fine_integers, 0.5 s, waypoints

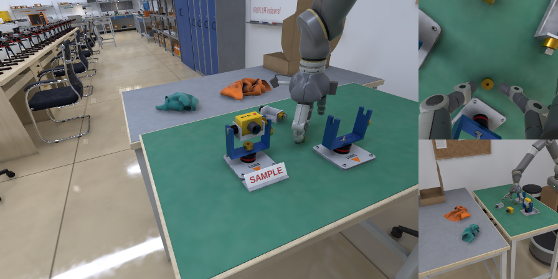R 563 95 36, 0 0 -100, 76 -65 0, 41, tips 0 -34 176, 30 125 156, 0 31 178, -30 125 156. Camera 29 431 384, 85 -10 -52, -16 -98 -8
56259,9483,3568,-28539,-13032,-16,4119,0,-3388,17604,3034,12532,15626,0,3061,17796,-3034,12534,15624

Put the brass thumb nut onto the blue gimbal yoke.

56212,9488,2313,-28541,-13036,-47,809,0,-2405,17528,3034,12370,15738,0,1826,17688,-3034,12373,15736
